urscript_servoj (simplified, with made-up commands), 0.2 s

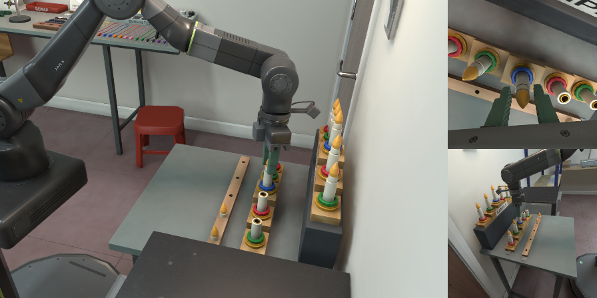R joints 70 55 51 0 74 167, 224 -643 135, 0 0 -100, -84 -55 0, 30. Torso joints 420. Base. Camera -545 -816 680, 78 30 -54, 38 -93 4
servoj([1.2219, 0.9616, 0.8885, 0.0001, 1.2847, 2.9140])
rq_move(186)
set_torso([0.420])
set_base([0.000, 0.000, 0.0000])

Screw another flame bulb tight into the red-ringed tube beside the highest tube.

servoj([1.2233, 0.9378, 0.8626, 0.0016, 1.3357, 2.6069])
set_base([0.000, 0.000, -0.0001])
